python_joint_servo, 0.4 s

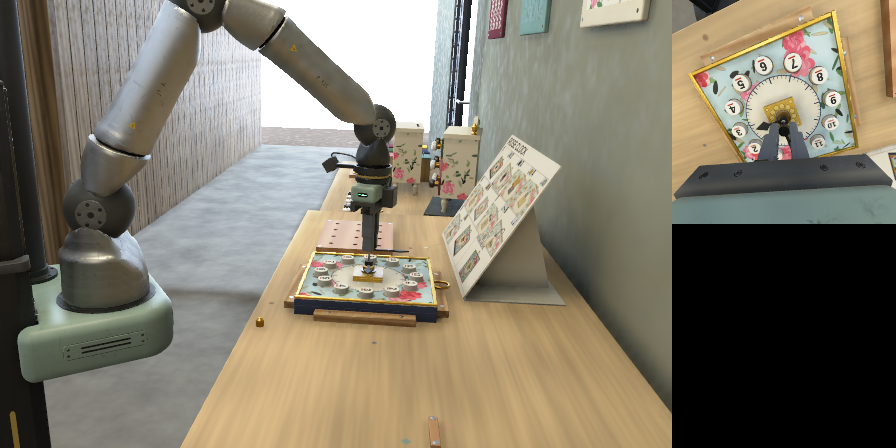R joints 25 22 8 108 -4 50 -144, 496 -149 99, 0 0 -100, 78 63 0, 14. Torso joints 475. Base. Camera -126 -1064 453, 49 83 -28, 86 -51 3
arm.servo_j([0.435, 0.390, 0.146, 1.877, -0.072, 0.879, -2.506])
arm.gripper.move(0.014)
torso.move(0.475)
base.move(0.000, 0.000, 0.000)

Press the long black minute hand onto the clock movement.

arm.servo_j([0.451, 0.422, 0.147, 1.835, -0.034, 0.944, -2.567])
arm.gripper.move(0.000)
